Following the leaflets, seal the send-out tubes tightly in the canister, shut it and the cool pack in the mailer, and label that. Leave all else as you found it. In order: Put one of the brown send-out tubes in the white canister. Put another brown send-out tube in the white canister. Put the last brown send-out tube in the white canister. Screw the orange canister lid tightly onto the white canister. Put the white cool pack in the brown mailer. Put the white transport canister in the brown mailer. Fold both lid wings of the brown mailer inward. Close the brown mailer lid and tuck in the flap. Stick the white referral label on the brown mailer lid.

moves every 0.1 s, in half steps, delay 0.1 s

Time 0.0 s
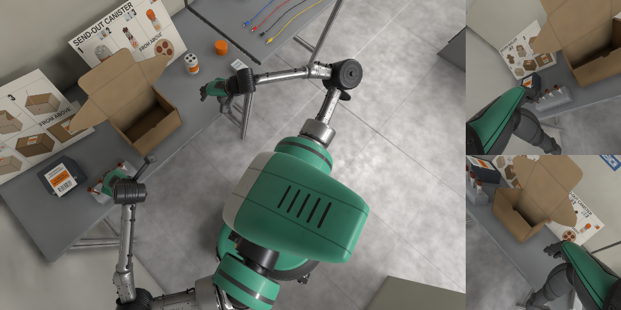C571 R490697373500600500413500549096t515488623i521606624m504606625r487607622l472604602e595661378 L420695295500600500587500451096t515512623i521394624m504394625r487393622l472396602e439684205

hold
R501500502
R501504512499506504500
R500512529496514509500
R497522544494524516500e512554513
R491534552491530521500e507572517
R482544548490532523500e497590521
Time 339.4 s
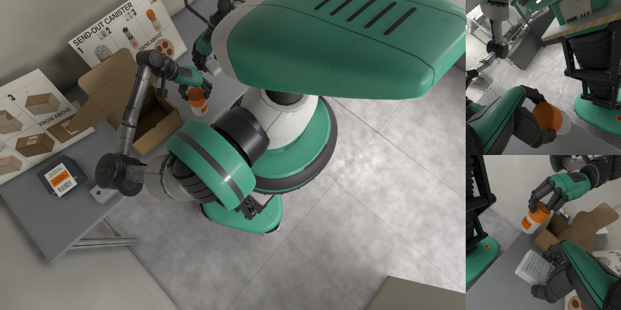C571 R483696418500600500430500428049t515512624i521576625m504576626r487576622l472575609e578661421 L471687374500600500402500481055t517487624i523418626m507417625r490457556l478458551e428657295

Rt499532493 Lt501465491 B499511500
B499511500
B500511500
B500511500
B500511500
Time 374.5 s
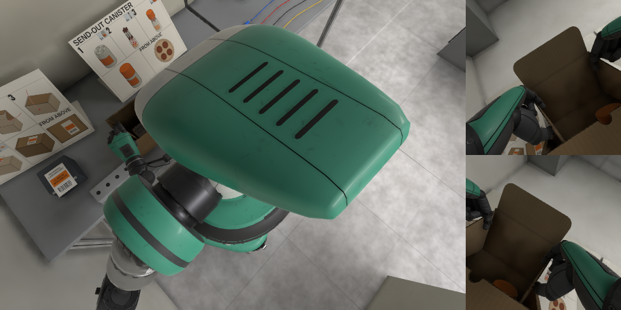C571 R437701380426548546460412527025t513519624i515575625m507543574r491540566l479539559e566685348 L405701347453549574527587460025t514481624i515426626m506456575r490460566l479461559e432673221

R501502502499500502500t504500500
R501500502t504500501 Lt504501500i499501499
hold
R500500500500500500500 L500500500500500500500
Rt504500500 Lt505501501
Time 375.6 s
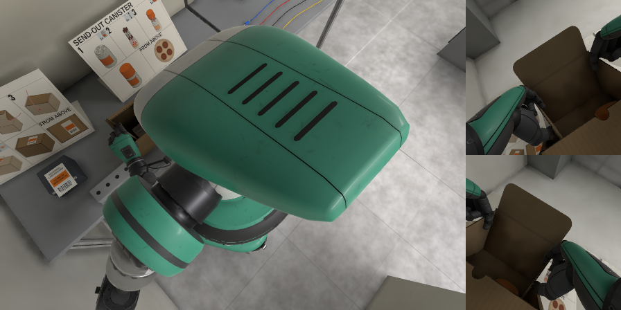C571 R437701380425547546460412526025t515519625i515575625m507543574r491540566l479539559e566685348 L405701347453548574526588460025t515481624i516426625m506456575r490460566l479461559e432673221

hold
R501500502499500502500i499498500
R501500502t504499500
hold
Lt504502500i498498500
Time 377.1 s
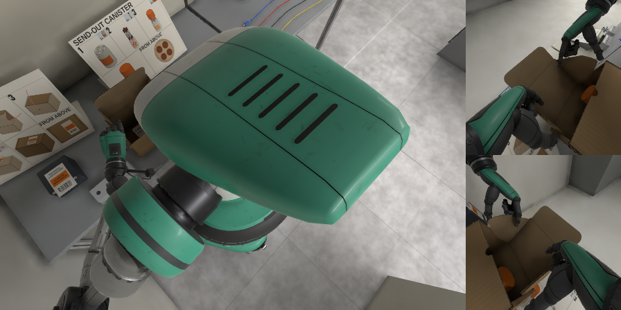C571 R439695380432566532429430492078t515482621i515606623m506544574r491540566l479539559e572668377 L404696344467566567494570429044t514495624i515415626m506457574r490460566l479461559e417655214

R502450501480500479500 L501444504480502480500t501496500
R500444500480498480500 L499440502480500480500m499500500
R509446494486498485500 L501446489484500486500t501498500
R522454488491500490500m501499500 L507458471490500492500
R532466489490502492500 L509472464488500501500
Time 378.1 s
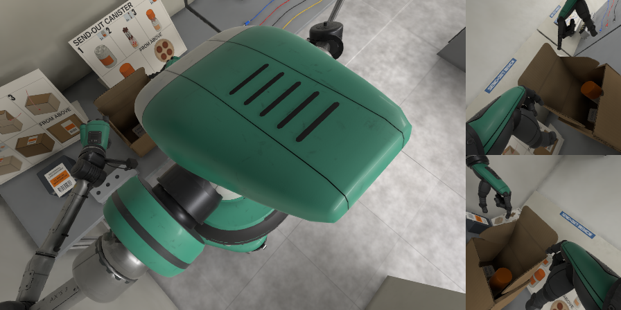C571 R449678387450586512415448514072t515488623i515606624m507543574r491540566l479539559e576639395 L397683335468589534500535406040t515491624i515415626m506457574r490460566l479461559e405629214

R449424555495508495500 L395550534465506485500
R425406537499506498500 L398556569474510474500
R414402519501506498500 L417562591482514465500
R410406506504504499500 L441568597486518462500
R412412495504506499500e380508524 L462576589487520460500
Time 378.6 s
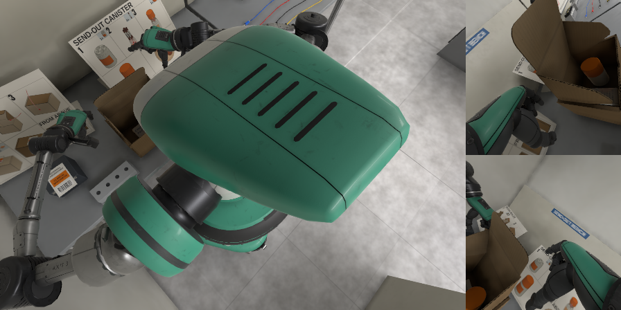C571 R432656395453587513415451520072t515488623i515606624m507543574r491540566l479539559e557641403 L375698350492599514495514401040t515491624i515415626m506457574r490460566l479461559e396640239

R408412481504508501500e368498517 L486580572483524459500
R401412471504512499500 L507576550481526460500
R393422456503518497500 L527556530483522469500
R392440444499526496500 L529530517488516480500
R402472437495536495500 L520512505494508491500
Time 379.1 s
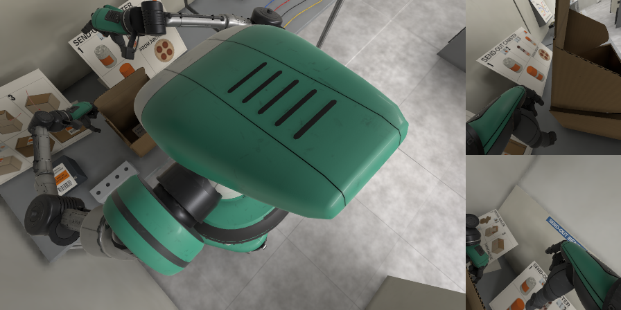C571 R407637388457588519417453530072t515488623i515606624m507543574r491540566l479539559e520639402 L378713362523597499479504402040t515491624i515415626m506457574r490460566l479461559e399649268

R421502438492544492500e365478445
R449528450489550491500
R472542466487550491500e420490449
R488550485490540492500e453500465
R495548497493524496500e476504480
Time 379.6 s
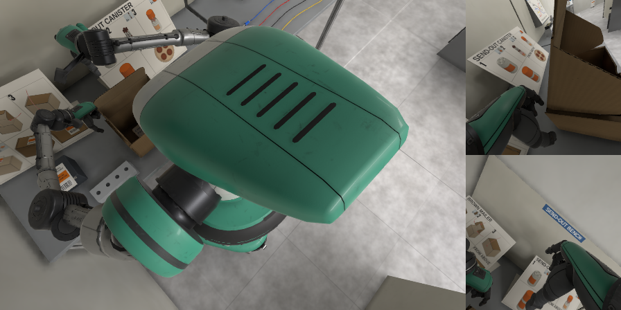C571 R395643376473593524431464563072t515488623i515606624m507543574r491540566l479539559e495635390 L379714362524597498478503403040t515491624i515415626m506457574r490460566l479461559e399649269

R501546502498512499500
R502542501
R502526499500500500500
hold
hold
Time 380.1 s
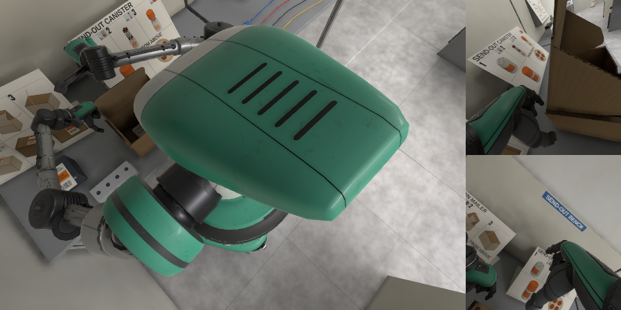C571 R395651377475594524434466567072t515488623i515606624m507543574r491540566l479539559e495638389 L379714362524597498478503403040t515491624i515415626m506457574r490460566l479461559e399649269

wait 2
Ri501500500m500500501
Ri502500500m499502513r500498505l501500502
Ri504500500m498514534r499500526l501497515
R500500500i505502500m498545546r496530552l499513541
Rm499553535r496558549l494547545
Rm500545515r498564526l490566525
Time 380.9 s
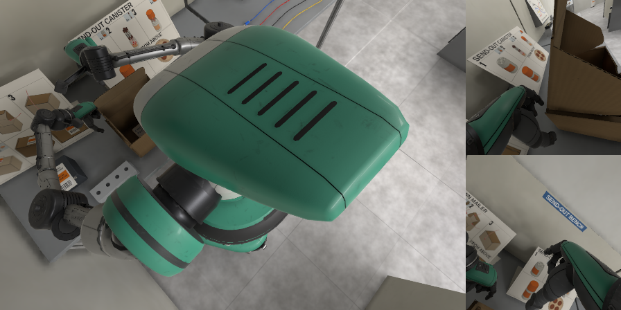C571 R395651377475594524434466567084t515488623i520603625m504570619r488552609l479541591e495638389 L379714362524597498478503403040t515491624i515415626m506457574r490460566l479461559e399649269

Rm500524502r501535504l494548503
Rm500511500r501516498l499522494
Rl501508496
R508508498500504500500 L505502503500502500500
R520524497500508500500 L512504507
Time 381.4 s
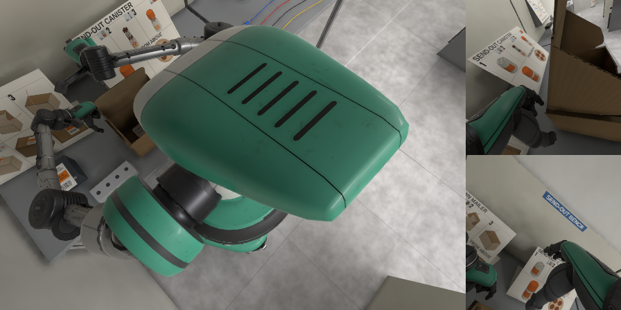C571 R395651377475594524434466567096t515488623i521605624m504606626r488605622l472602603e495638389 L379714362524597498478503403040t515491624i515415626m506457574r490460566l479461559e399649269

R533534485 L520506511500504500500
R541532468500504500500 L520506513
R549534452 L520506513500504500500
R557546441e516528498 L520506513500504500500
R559560436e520534497 L517504510
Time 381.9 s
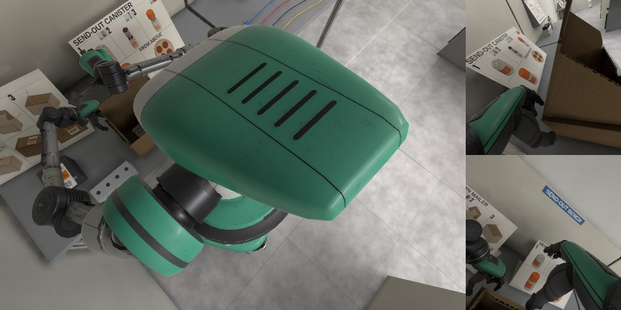C571 R404660370476594525437465569096t515488623i521605624m504606626r488606622l472604602e499645389 L383715365524597497475503403040t515491624i515415626m506457574r490460566l479461559e400650272

R558570437e519538493
R554582440e520544488
R549590445e521544486
R541596454t501497499e522544484
R534600464e522542484
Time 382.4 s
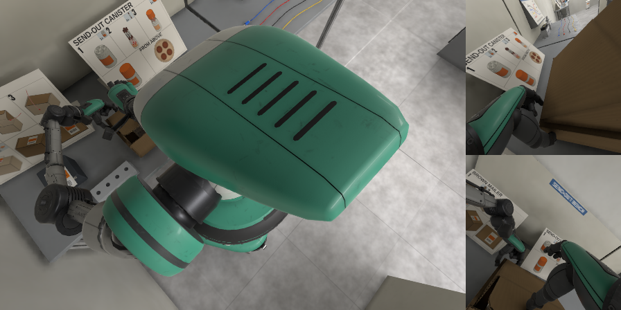C571 R418679355476594525437465569096t514490623i521605624m504606626r488606622l472604602e505656386 L385716366524597497474503403040t515491624i515415626m506457574r490460566l479461559e401650273

R526600472e521538484
R520596480t501497499e519534485 Lt500499500
R511588489e517528485
R503582497498500501500e515524488
R497568503501500502500e509518489
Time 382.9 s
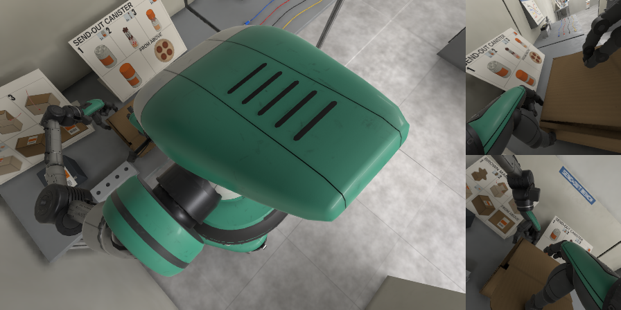C571 R423703350477594526437465569096t516487623i521605624m504606626r488606622l472604602e509664382 L385716366524597497474503403040t515491624i515415626m506457574r490460566l479461559e401650273

R494552508503500503500 Lt501498500
R494538508510500508500
R494528508517500516500
R497520505519500518500t500500499
R499512502514500515500t500501500
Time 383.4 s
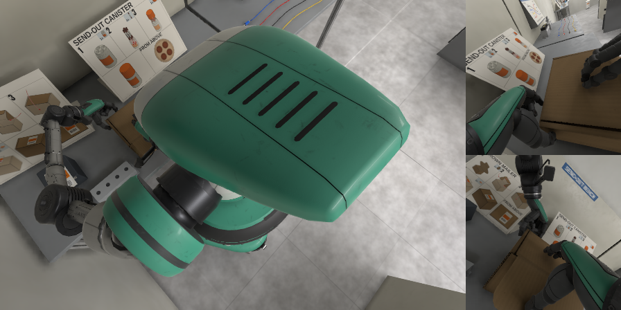C571 R421713351470590532439456566096t515485622i521605624m504606626r488606622l472604602e510666380 L385716366524597497474503403040t515491624i515415626m506457574r490460566l479461559e401651272

R503504497506500507500t500503501
R511496489498500499500t503504502
R518486483491500490500t502505502
R520476482486500485500t501505501e500492508 Lt501499500
R521464478497500495500
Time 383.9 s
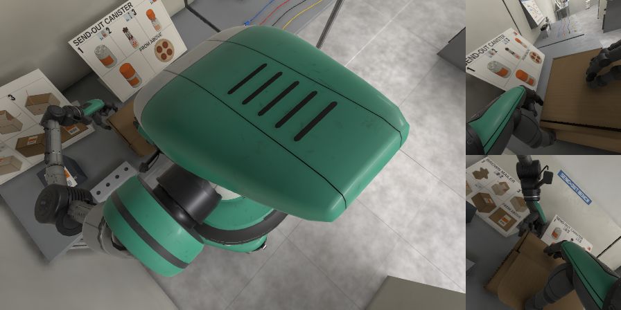C571 R424712348471591531439458567096t516490623i521605624m504606626r488606622l472604602e511667380 L385716366524597497474503403040t515491624i515415626m506457574r490460566l479461559e401651272

R521454478514500513500
R519456478522500519500t500499500
R511466489514500513500t499497500 Lt501498500
R505480495t499496500
hold
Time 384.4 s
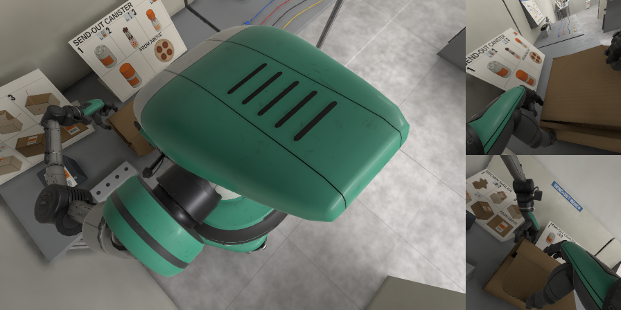C571 R428702344465586537442449563096t516490624i521605624m504606626r488606622l472604602e509666380 L385716366524597497474503403040t515491624i515415626m506457574r490460566l479461559e401651272

hold
Rt500499500
hold
hold
L502498499
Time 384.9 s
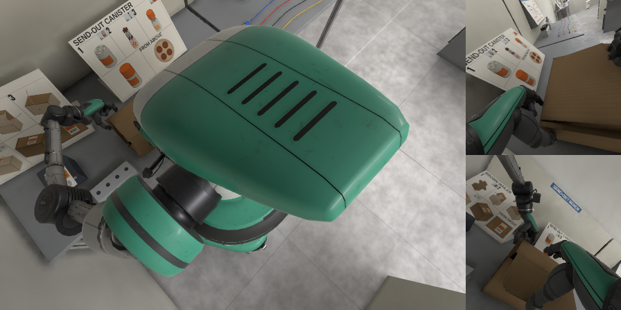C571 R428702344465586538442449563096t515487623i521605624m504606626r488606622l472604602e509666380 L385716366524597497474503403039t515491624i515415626m506457574r490460566l479461559e401651272

hold
hold
R501502502
R501512502
R501522504498500499500
R499526504
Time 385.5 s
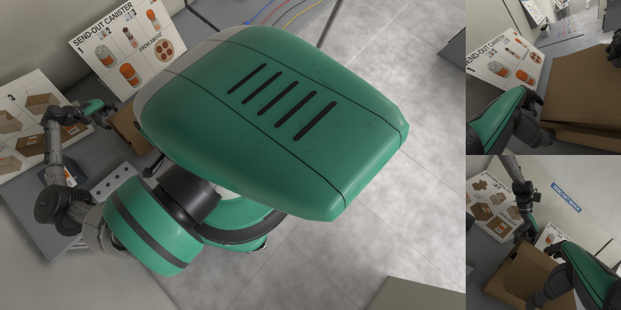C571 R428704344465586537442449563096t515487623i521605624m504606626r488606622l472604602e510667379 L385716365524597497474503403039t515491624i515415626m506457574r490460566l479461559e401651272

R498522507e501498504 Lt501499500
R492514510503498503500
R488502516508498508500m500499500
R486490516516500514500
R484484517522500519500
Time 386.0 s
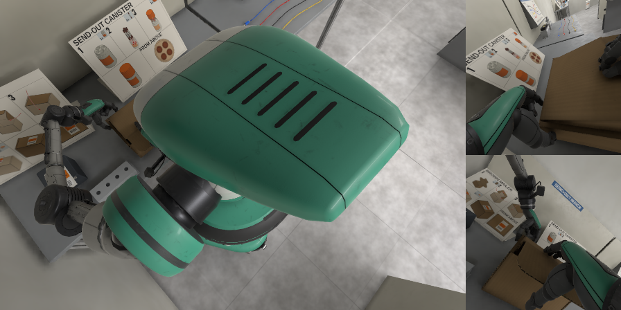C571 R426707347462584540443445561096t515487623i521605624m504606626r488606622l472604602e509666380 L385716366524597497474503403040t515491624i515415626m506457574r490460566l479461559e401651272

R480482520520500520500
R476482527514500515500
R473482530506500507500
R472486533500500500500 Lt500497500i501503500
R481492522t500502501e494486510 Lt500492500i502508500m501500498r500499498l500499498
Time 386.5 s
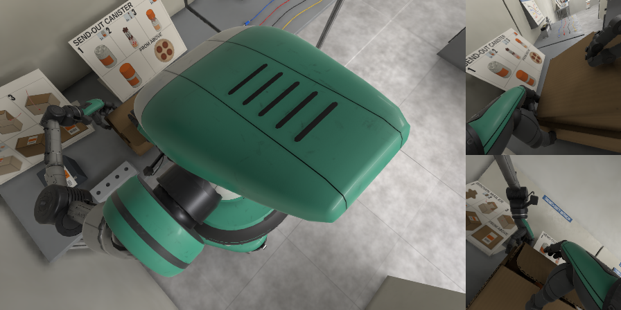C571 R421702353453573549450432554096t515486622i521605624m504606626r488606622l472604602e508664381 L385715366524597497474503403040t516490624i514414626m506457574r490460566l479461559e400650272

Rt500503501 Lt500486499i502513499m501500497r500500497l501500497
R497500503 Lt500488499m500500497l501499497
Rt500504501 Lt500493500i501508500m500500497r500500497l501499497
Rt500503501 Lt500497500i501505500m500500497r500500497
Lt501499500i502503500m500500497l500500498
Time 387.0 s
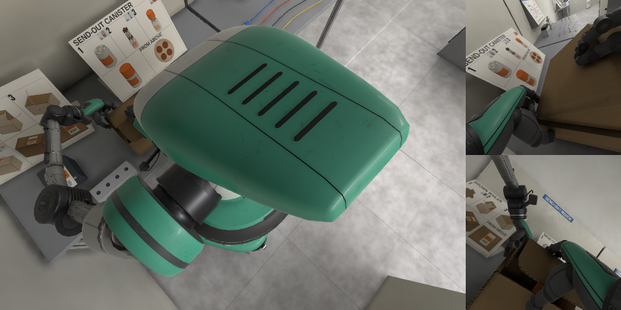C571 R419701354453574549449433554096t515487623i521606624m504606626r488606622l472604602e507663382 L385715366524597497475503403035t515487624i514416625m506457570r491460563l479460556e400650272

Lt501500500i501502500r499499498l500499498
R502504499 Lt501501500i501500500m500499500r499499499l499500500
R509508494 Lt501501500m500500502r500499501l500500502
R515516488499502498500 Li501500500m500500503r500500502
R516524483498502499500 Lt501501500m500500503r500500503l501501502
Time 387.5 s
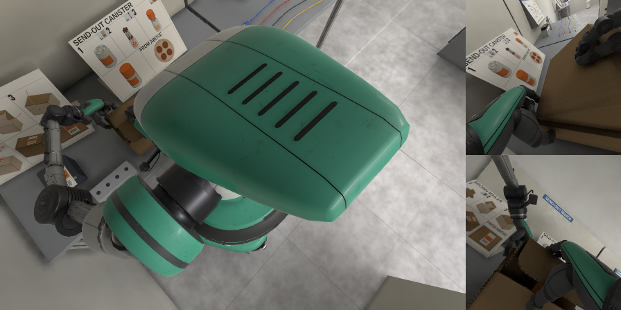C571 R420702353453574549449433554096t515488623i521606624m504606626r488606622l472604602e508664381 L385715366524597497474503403038t515489624i514415625m506456569r490459561l478460555e400650272

R518528483497502497500 Li501499500l500501502
R518528483495500497500 Lm500500502r500500502
R518520481492500494500
R518510481486500487500 Lt499500500l501500501
R516494483483500482500 Lt500501500i500501500m500500503r500500502l501500502
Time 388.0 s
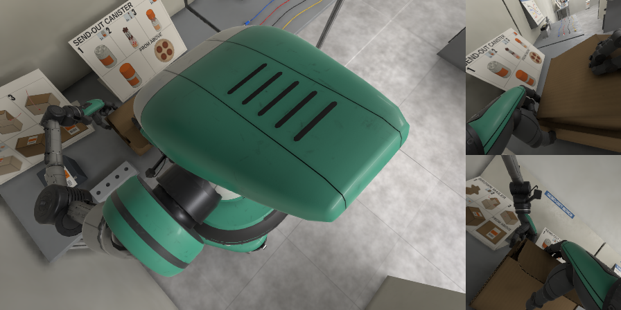C571 R424708349457578546448437557096t515489623i521606624m504607625r488606622l472604602e509667379 L385716366524597497474503403039t515490624i515414625m506456572r490459564l478461557e401651272

R513480486480500480500t501500500e503492512 Lt500501500
R508472492481500482500t500498500m499499500e500488515
R503472497484500486500 Lr500501501
R500480500491500490500
R500490500497500495500
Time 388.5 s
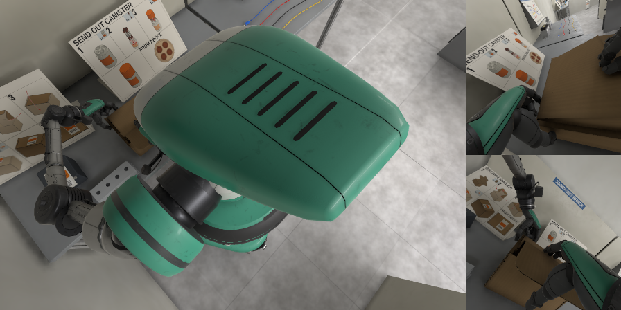C571 R427704346468589534440454565096t515488623i521605624m504606625r488606622l472604602e510666381 L385716366524597497474503403040t515491624i515415625m506456575r490459566l479461559e400651272

Rm501500500
hold
hold
Ri501507497m500514496r498514495l497505497
Ri502506497l497504497
Ri501506497m500514495r498514494l497504497
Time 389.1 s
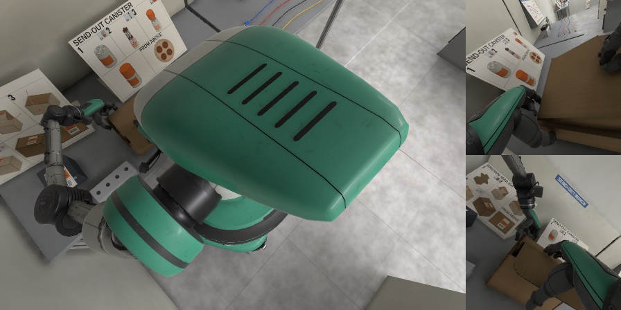C571 R427703346470590532439456566096t515488623i521608623m504614624r487614620l470607601e510665381 L385716366524597497474503403040t515491624i515415625m506456575r490460566l479461559e400651272

Ri501506497m500509497r499510494l498506496
Rl498507495
Rm500505499
Ri500506497m500504499
Rm500504499
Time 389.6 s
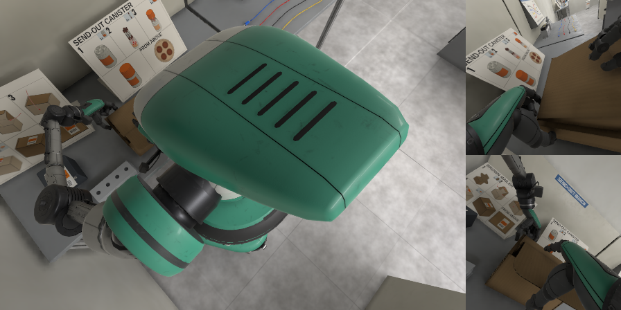C571 R427703346470590532439456566096t515488623i522611622m504628619r485627612l467615595e510665381 L385716366524597497474503403040t515491624i515415625m506456575r490460566l479461559e400651272

Ri500506497m500504499
Ri501506497
Ri501506497
Ri501506497
Ri500506497
R497494503i500506497
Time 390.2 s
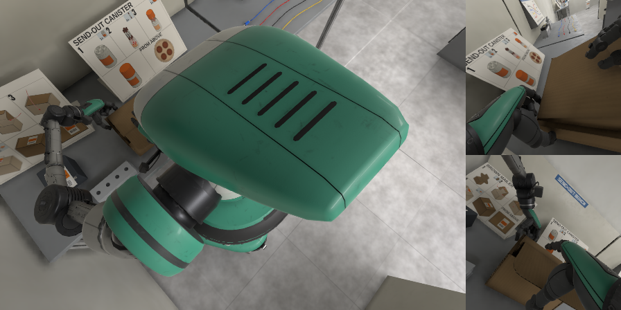C571 R427703346470590532439456566096t515488623i523618619m504632618r485627612l467615595e510665381 L385716366524597497474503403040t515491624i515415625m506456575r490460566l479461559e400651272

R491484511i500506496
R486482516i501506496
R484488519501500502500
R484496519503500503500i501505496
R482500519i500505496
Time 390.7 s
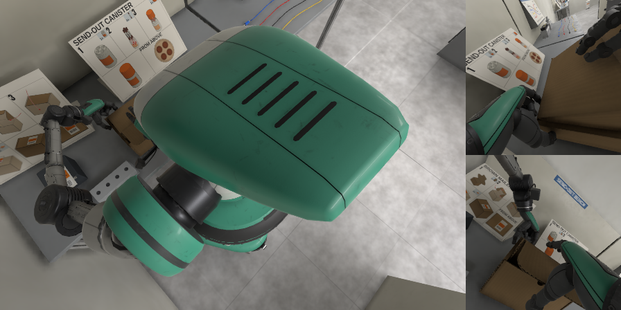C571 R424701349469590532439455566096t515488623i524622616m504632618r485627612l467615595e509664382 L385716366524597497474503403040t515491624i515415625m506456575r490460566l479461559e400651272

R481504522i500505496
R476506525e496488507
R474506528
R472506528 Li500501500
R480506524 Lm500500499
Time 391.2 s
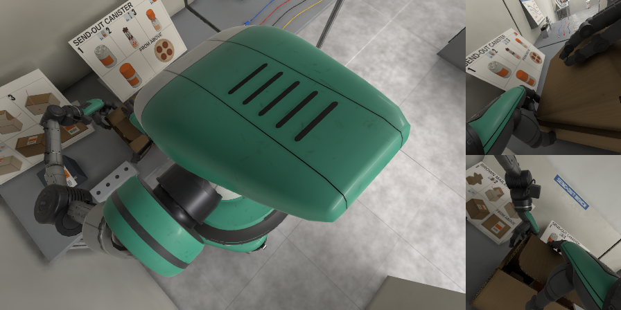C571 R419701354469589533440454565096t515486622i523624615m504632618r485627612l467615595e509662383 L385715366524597497474503403040t515491624i515415625m506456575r490460566l479461559e401650272

Ri501505496 Li501502501
Ri501505496
Ri501505496l499501499
Ri501505496l499503497 Li502503500
Rt500501500i501506496m500509494r499508495l498503496 Li502504500m500501501
Rt500501500i502505496m500513491r498512491l496503497
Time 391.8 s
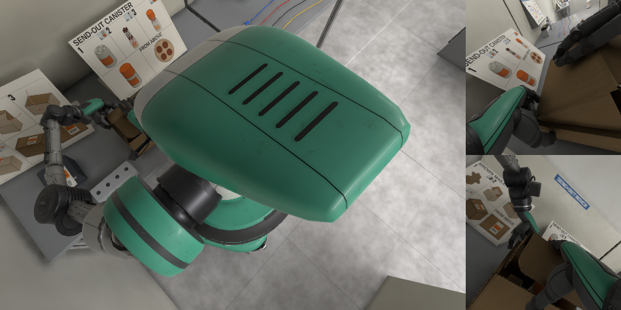C571 R417702356468589534440454565096t515484621i524627613m504632618r485627612l467616594e509662384 L385715366524597497475503403041t515491624i514414626m506456574r490460566l479461559e400650272

Rt499500500i502505496m500513490r498512490l495503497
Ri502508493m500509493r498510490l495503497
Rt500501501i501508492m500506495l497503496
Ri500507493m500504496l500503496 Li502504500
Rm500504496l501504496
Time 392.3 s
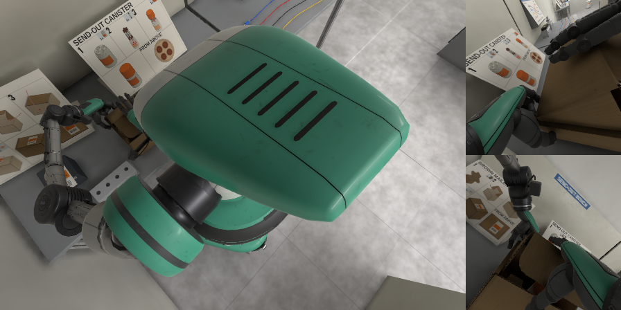C571 R417702357469589533440454565096t514483621i527638604m504649606r482644598l461619590e509662384 L385715366524597497475503403040t515491624i515415626m506457574r490460566l479461559e400650272

hold
Li501504500
Rm500501499
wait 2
R504504493500500500500
R512510484500498500500
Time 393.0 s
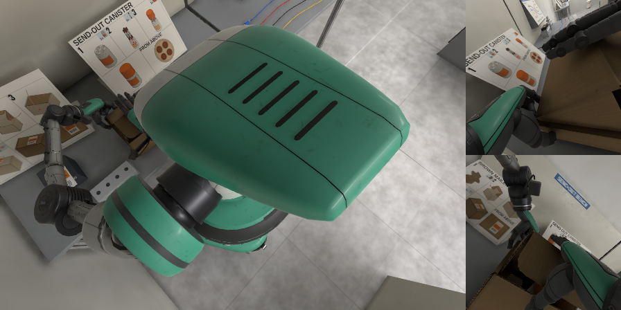C571 R417702357468589533440454565096t514483621i526642599m504653602r482645598l462622587e509662384 L385715366524597497475503403039t515491624i515416625m506457574r490460566l479461559e400650272

R518520476 Lm500499500
R522528475
R522534473497500497500t500501500
R522532475492500494500 L500500500
R521516478486500487500e501504498 Li500501500
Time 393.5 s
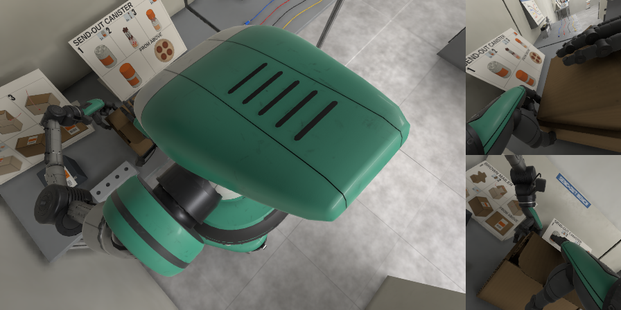C571 R422708351469590532438456565096t515484621i526642599m504653602r482645598l462622587e511666381 L385715366524597497474503403039t515491624i516418625m506456574r490460566l479461559e401651272

R520496482483500482500
R509478489480500479500
R503472497478500479500 Li499500500
R497474503480500480500i500501498l499502498 Li499498500
R497480503483500482500i500502497l499502497
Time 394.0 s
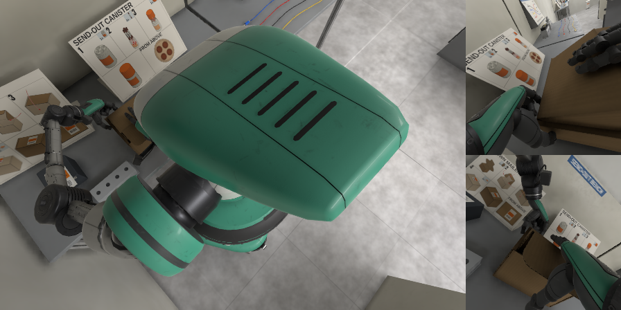C571 R426706348484597516433477571096t515484621i526642599m504653602r482645598l462622587e511664383 L385716366524597497474503403039t515491624i515418625m506456574r490460566l479461559e401651272

R497488503489500489500i501504495
Ri501504495l500499500
R500498500i501504495l500499501
hold
Ri500502497
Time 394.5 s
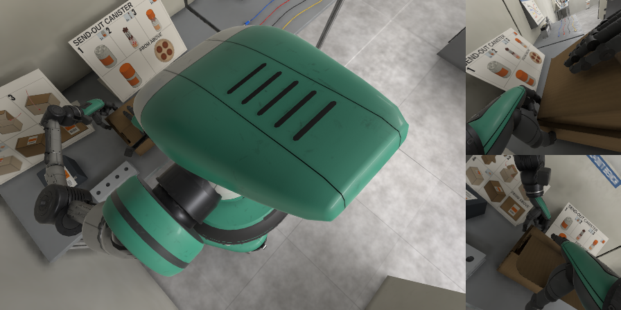C571 R426704348490599510432486572096t515484621i527644596m504653602r482645598l462623585e510664383 L385716366524597497474503403040t515491624i515416625m506456574r490460566l479461559e401651272

R500492500498500499500
R499478502495500495500i500502498
R496472507492500492500i500503496
R491476513494500493500i500502497
R488488516497500495500i500499501e494486508
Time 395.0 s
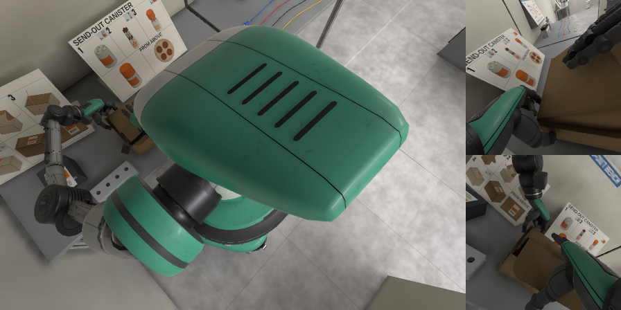C571 R425700349494600506431492572096t515484621i527646594m504653602r482645598l462623585e509662384 L385715366524597497474503403040t515491624i515416625m506456574r490460566l479461559e401651272

R487498514i500497503
R489508511
R491518511
R489522513
R486524516
